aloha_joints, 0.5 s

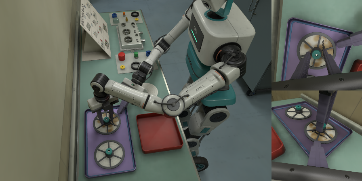R joints 39 -2 -61 85 -164 52 21, 531 205 901, 55 62 -56, 74 -67 0, 0. L joints 71 28 -58 60 -116 100 -39, 597 261 919, 0 0 -100, -90 -44 0, 42. Torso joints 391. Camera 497 879 1813, -5 -66 -75, -100 8 0
[1.241, 0.485, -1.020, 1.043, -2.027, 1.744, -0.678, 0.33, 0.681, -0.031, -1.059, 1.491, -2.857, 0.907, 0.360, 0.00, 0.391]

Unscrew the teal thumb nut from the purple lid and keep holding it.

[1.240, 0.485, -1.020, 1.043, -2.027, 1.742, -0.679, 0.17, 0.681, -0.031, -1.059, 1.484, -2.854, 0.906, 0.357, 0.00, 0.391]
